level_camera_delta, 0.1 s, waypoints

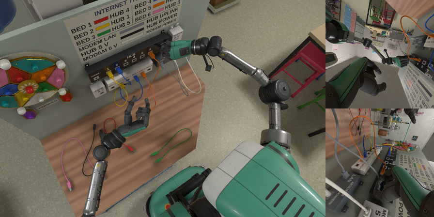R 85 744 607, -49 52 70, -81 2 -58, 9, tips 18 31 124, 16 65 125, 7 45 63, -11 42 56, -22 41 52. L -16 686 320, 16 -49 86, -93 -36 -3, 16, tips 15 -25 124, 15 -69 125, 6 -43 74, -10 -40 66, -21 -39 60. Base. Camera 1099, 9 92 39, 100 -9 0

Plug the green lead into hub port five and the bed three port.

R503496496500500500502t498498500i500500500m499501507r501498506l501497504 L500501500500500500501t500500500i500500500m500500500r500500499l500500500 B500500500
